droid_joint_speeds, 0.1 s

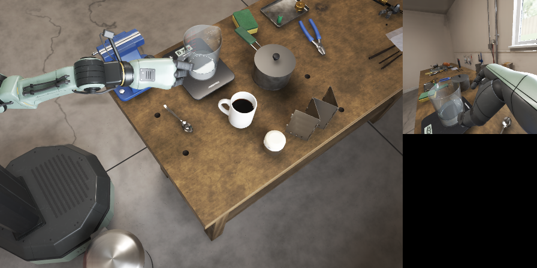R joints 41 4 115 29 -58 24, 607 -272 170, 69 30 -66, 56 -79 23, 43, tips 20 10 148, 21 93 138, 8 52 90, -13 48 80. Torso joints 735. Camera 273 -841 1008, 28 36 -89, 82 -58 2

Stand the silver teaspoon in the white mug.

[0.12, 0.20, -0.04, 0.15, -0.49, -0.73, 0.74, 0.011, 0.034, -0.057, -0.002, -0.033, -0.004, 0.000, 0.000, 0.000, 0.000, 0.000, 0.000, 0.000]
